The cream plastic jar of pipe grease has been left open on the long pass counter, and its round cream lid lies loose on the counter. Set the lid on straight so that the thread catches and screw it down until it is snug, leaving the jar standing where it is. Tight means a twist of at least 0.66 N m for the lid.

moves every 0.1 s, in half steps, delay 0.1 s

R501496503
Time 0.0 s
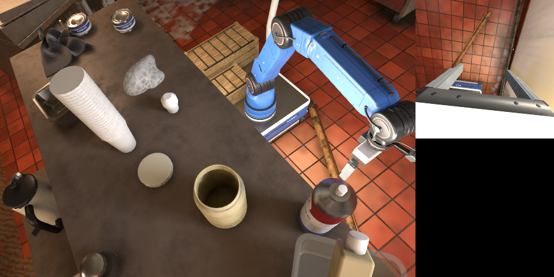C560 R593724337500600501417501445128

R498484506498502499500
R493468508494504498500
R488444513492508498500
R483426515491512495500
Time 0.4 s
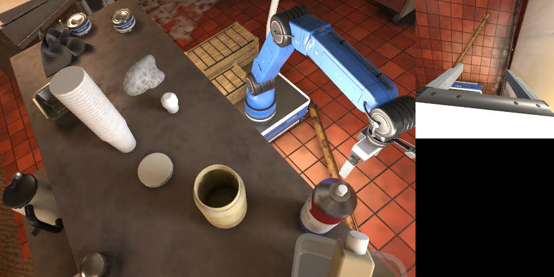C560 R592718339501600498415500447128

R478410518487516494500
R472398521485518493500
R469394519483520493500
R463392518484520491500
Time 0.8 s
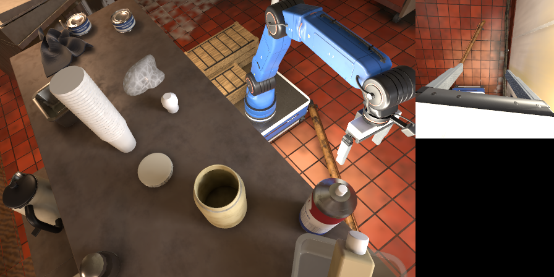C560 R587701342505599489410500457128

R459392518482520492500
R457396516481522494500
R453394515481522494500
R448398511483522495500
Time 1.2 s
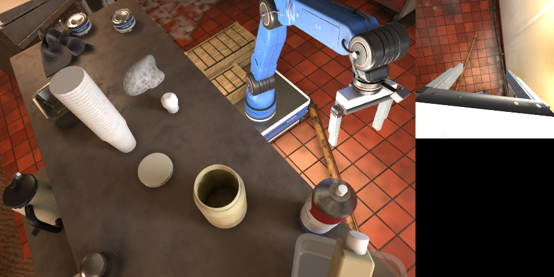C560 R579679345507597475404500472128

R440400510480522496500
R436404509480522498500
R431404507478524497500
R426412502477524499500
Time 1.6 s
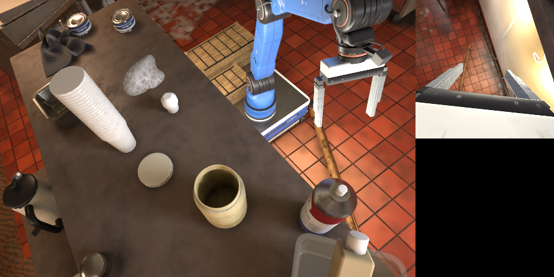C560 R565658347505592461401500488128

R416416501479524500500
R411422497479524502500
R404432493479524502500
R400438491478524504500
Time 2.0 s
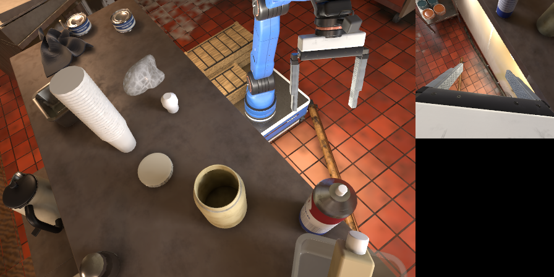C560 R547642346497585447400500506128

R395448486478522504500
R392458483480522504500
R389470480480522504500
R388480477481520507500
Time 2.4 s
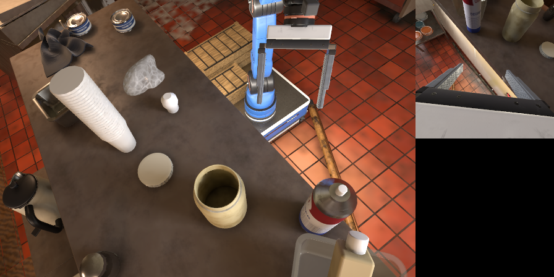C560 R521632342485575436403501524128

R388486475483520507500
R389492473484520505500
R389498473484518505500
R389496473485518508500
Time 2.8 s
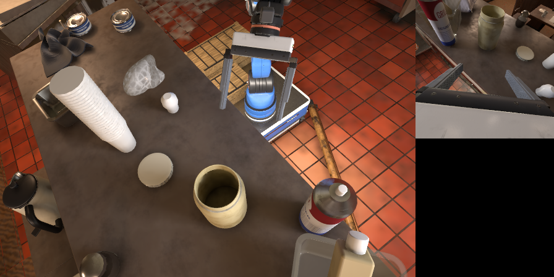C560 R500631337474568431406501535128

R389498473485518508500
R388498471485518508500
R387496473485518508500
R389498471487516508500
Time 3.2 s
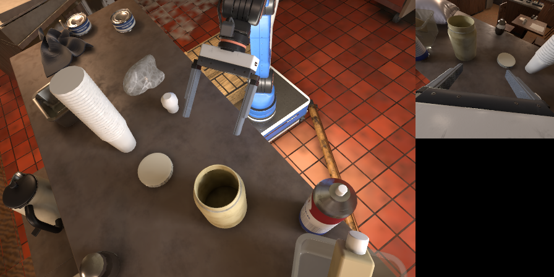C560 R476631331462559428412501547128

R389498473487516508500
R389498471487516508500
R399498474489516509500
R413498477491512508500
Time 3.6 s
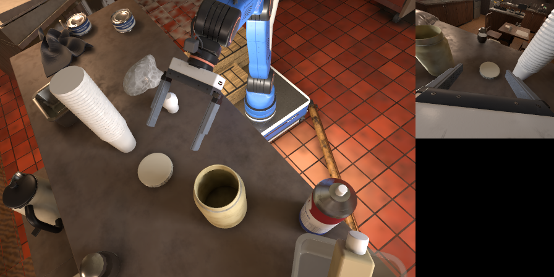C560 R452631325451550428418501557128

R434496483494508506500
R452498487496506505500
R473498493
hold
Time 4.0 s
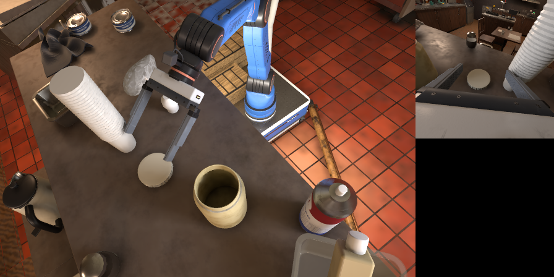C560 R439632321446546430421500561128

hold
R501496503
hold
hold
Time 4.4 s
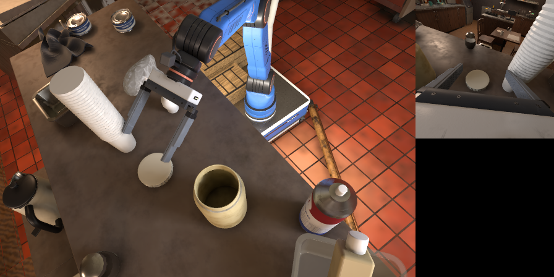C560 R438632321445545430421499561128

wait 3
R503492505
R503490505
hold
R501494504
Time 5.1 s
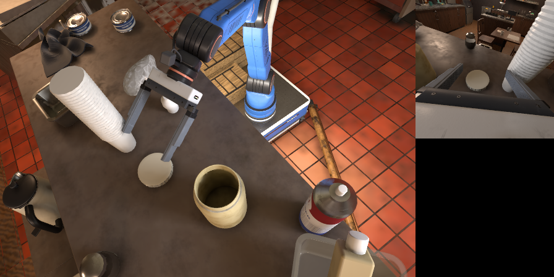C560 R438631321445545430421499561128

hold
R501496504498500499497
R500502500
R500508494
R498520485500498500494
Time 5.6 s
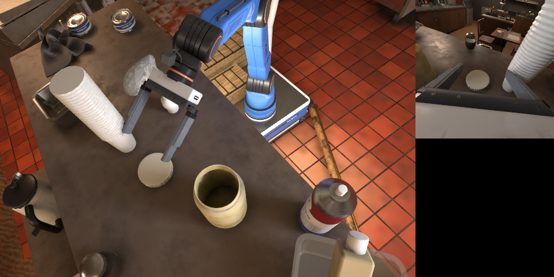C560 R438632320445545429421500561128

R498532479500498500490
R497540476
R497548476500498500497
R498548479
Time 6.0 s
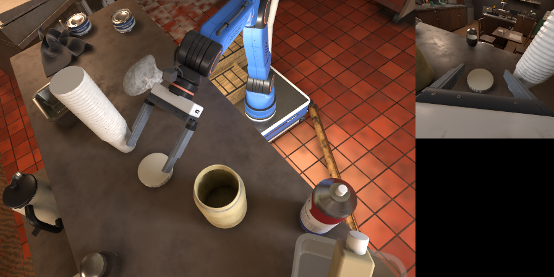C560 R438640315446545429420500560115

R498544485500498500497
R500534494
R500522500
R501510503
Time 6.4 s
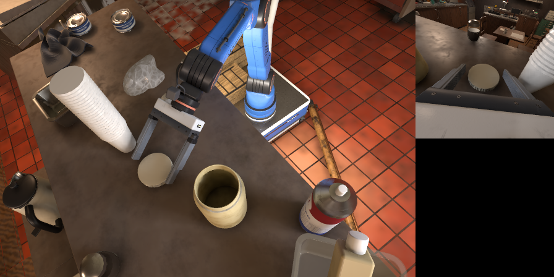C560 R437650312447545428420500560112

R501502503
hold
R501496504500500500460
R501494504500500500460
R501494504500500500460
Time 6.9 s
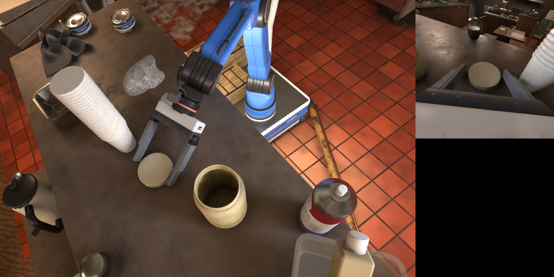C560 R437651312447545428420500560112

hold
R499496502500500500460
R499496502500500500490
R501496503500500500490
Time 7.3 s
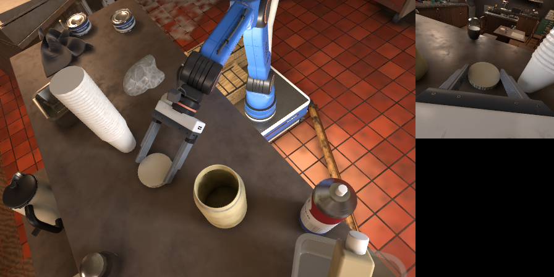C560 R437651312447545428420500560093

R501496504500500500490
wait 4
R501476503497500501500
R501454503496498501500
R501430503495496503500
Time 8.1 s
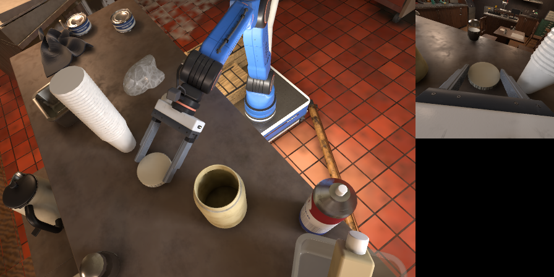C560 R437649312447544428420500559093

R504412501492494506500
R509394499489494507500
R514384496489492507500
R524382489489488507500
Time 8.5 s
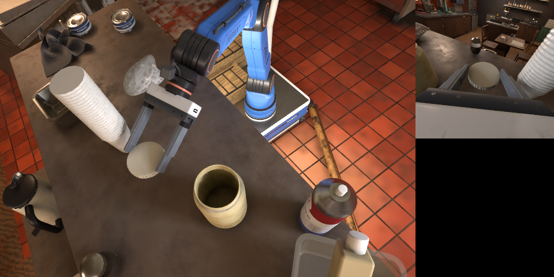C560 R438630311449539424417500556093

R535388482487486508500
R557402472485480508500
R575424463486472506500
R585448458489466503500
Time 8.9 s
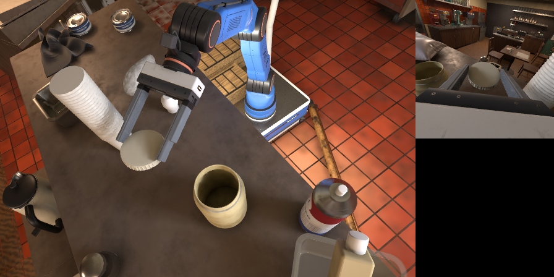C560 R448609306457530415411500545093

R585468456493462502500
R585482458496460501500
R582492459497458501500
R579498462498458499500
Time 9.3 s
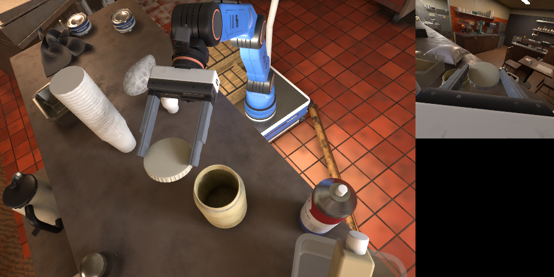C560 R465604296481526405402500520093

R575502461500460500500
R567504467500464500500
R560508471498470499500
R543508482499478497500
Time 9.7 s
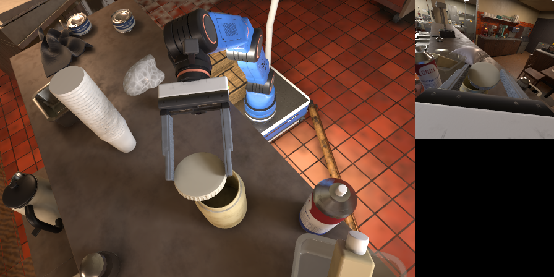C560 R480605288506526404400500493093

R530510491501484498500
R514508496
hold
hold
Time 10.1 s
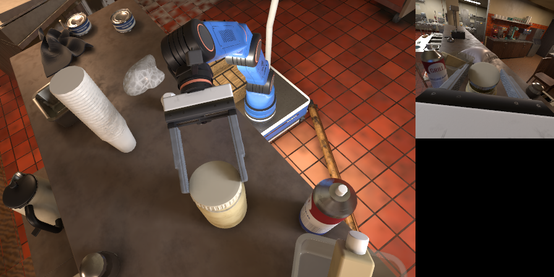C560 R485608285516526405401500484093

hold
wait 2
R500498515
R497502524
R499502523
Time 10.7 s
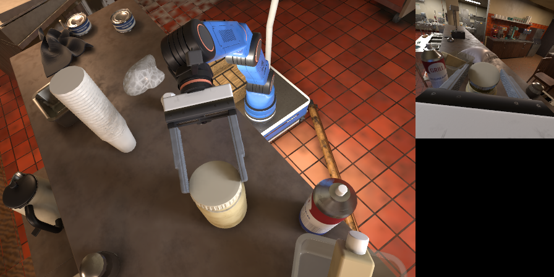C560 R485608286516526405401501484093

R499508510
R499508502
R499502502
R502500501
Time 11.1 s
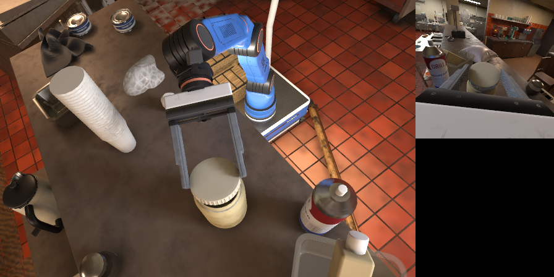C560 R485610288516526405401501484093

R501502498
R501506498
R501512496
R501514496502500501500
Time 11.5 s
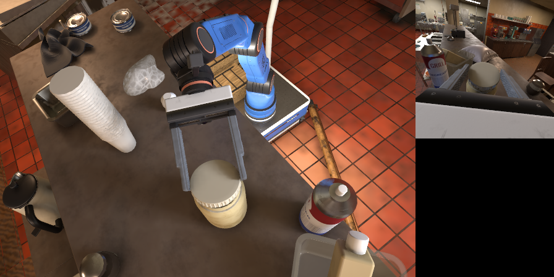C560 R485612287516526405401501484093

R502516494
R500516494
R501512496
hold
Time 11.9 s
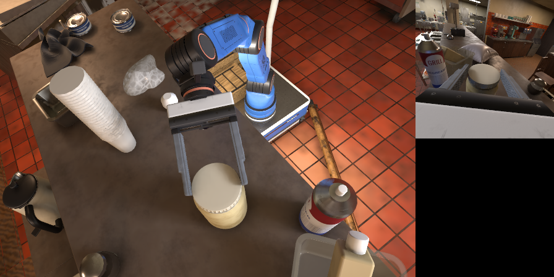C560 R485615286515526405401499484093

hold
hold
R499514496507500498500
R501518496
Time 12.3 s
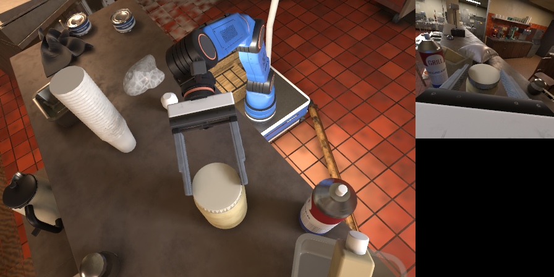C560 R485615286515526405401499484093

R499518496507510498500
R497518495507520498500
R499518496506530500500
R497520495506536500500
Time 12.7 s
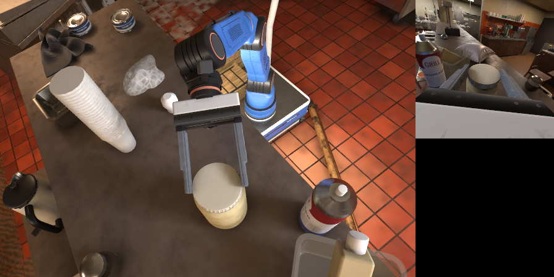C560 R485615286506526404400500494093

R497520497507538498500
R497520497507538498500
R497520497507540498500
R497518497505540497500
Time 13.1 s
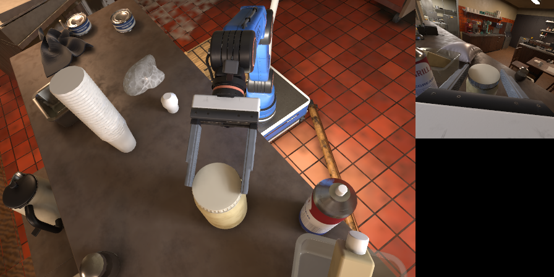C560 R484615286476526407403500525093

R499518497505538497500
R499518497505538497500
R499516497505540497500
R499516497505538497500
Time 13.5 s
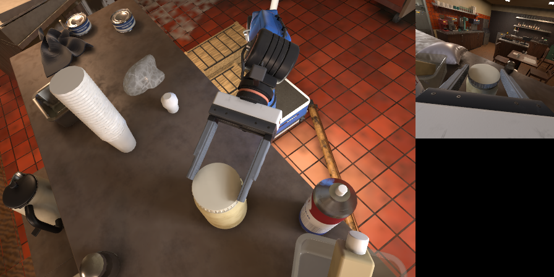C560 R483615286453526416413499549093

R501516498503532497500
R501514498503522497518
R503508499503512497500
R502502501501502498500
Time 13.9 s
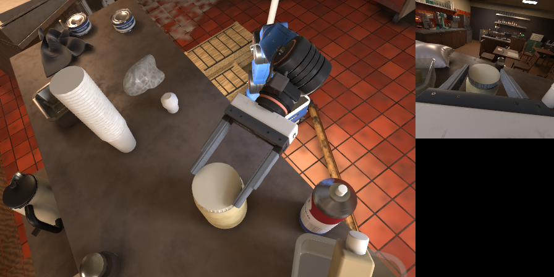C560 R483615286437526427424499565093

R504500501
hold
hold
hold
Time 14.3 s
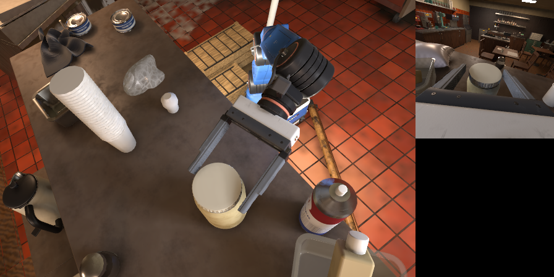C560 R484616286437526427424499565111

R501494504
hold
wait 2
R501494503497492501500
R503494503495482503500
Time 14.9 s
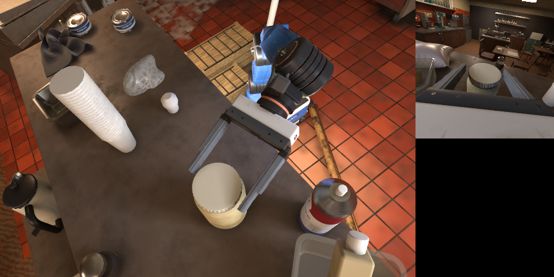C560 R484616286437527427424500565111

R502490507495472503500
R503494503495464503500
R503494503492462504500
R503494503492460504500
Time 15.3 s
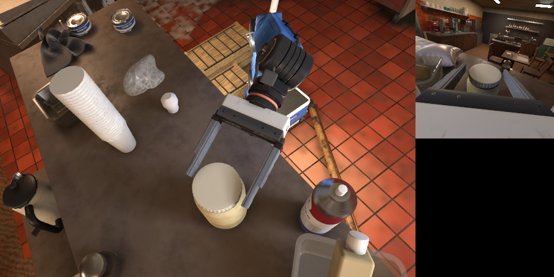C560 R484616285451523416414500551111

R503494503491460503500
R501494503491462503500
R503492505491466501500
R501492504491468501500
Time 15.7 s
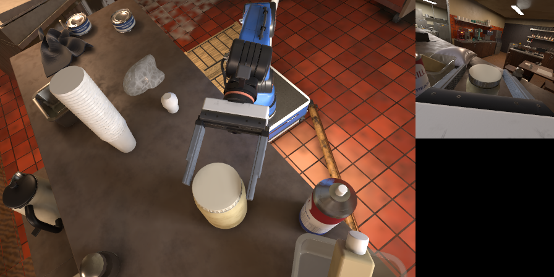C560 R485616285476516404403500525111

R501494503491470501500
R503494503492470499500
R506492502490468499500
R504492501490464499500
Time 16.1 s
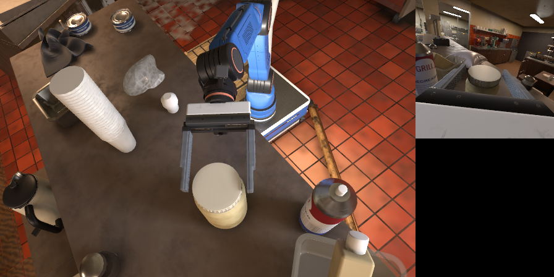C560 R485615285501509400400500499111

R504494501492462499500
R506492502492462498500
R507490504492464498460
R505492504494470498460
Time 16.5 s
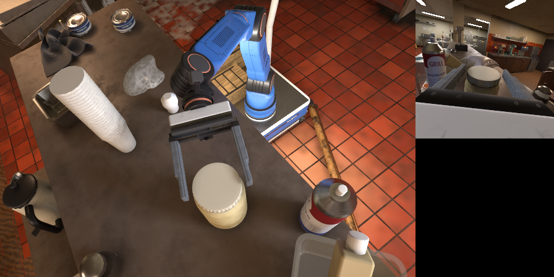C560 R485614285524503403403500476111

R503494503496478499460
R503494503
R503494505498496499500
hold
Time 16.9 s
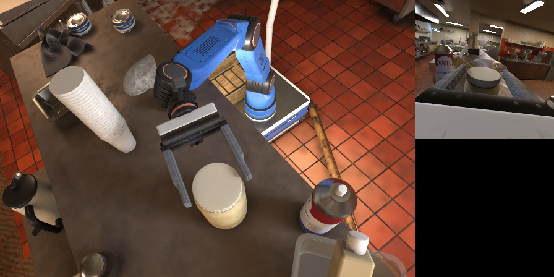C560 R486614285539500408408500461111

R499496502500500500460
R499496502500500500490
R499496502500500500490
R501496503500500500490
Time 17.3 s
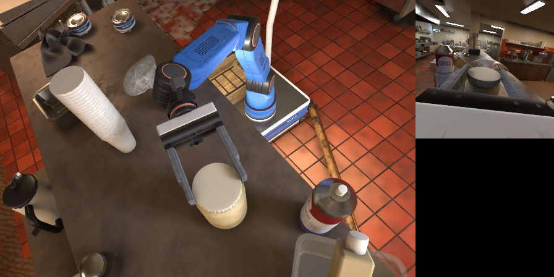C560 R486614285540500408408500460093

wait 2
R500508500502500501500
R499516496504502501500
R497518495506510502500
R495520494506520502500
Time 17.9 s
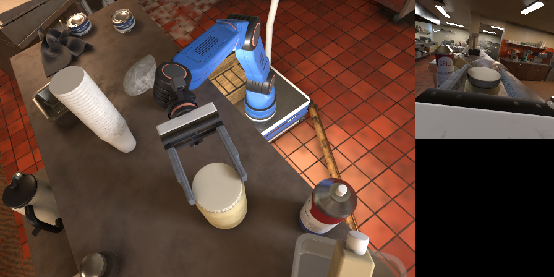C560 R486614285539500408408500461093

R495520494506528502500
R495520494506534500500
R495520494506538500500
R495520496504538501500
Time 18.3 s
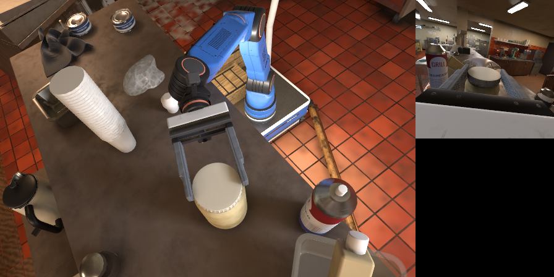C560 R485614285521500402402500479093

R495518496504534501500
R495518496506528500500
R496516499506526500500
R496516499504524499500
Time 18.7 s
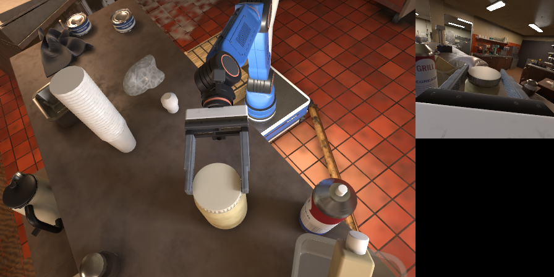C560 R485615285496501400400500504093

R499514497504520499500
R499514497504518499500
R499514497504520499500
R501514498504520499500
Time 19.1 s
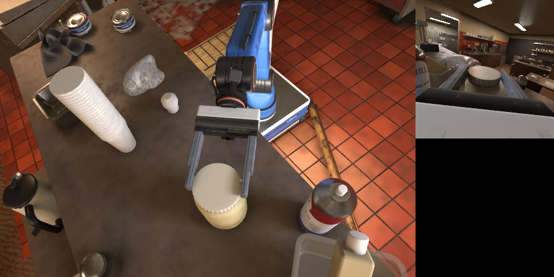C560 R484615285478501402402500522093

R501514498504520499500
R501514498504522499500
R499514497504528499500
R498514499504534499500
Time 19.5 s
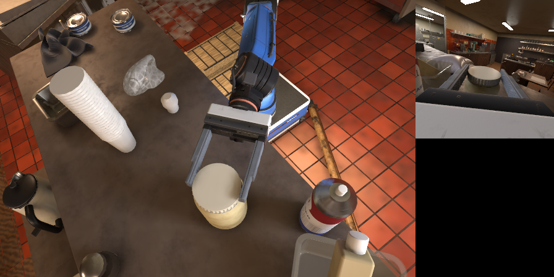C560 R483615285465501406406500535093

R498512499504538499500
R498510499503538497500
R498510499503538497500
R498508499503538499500
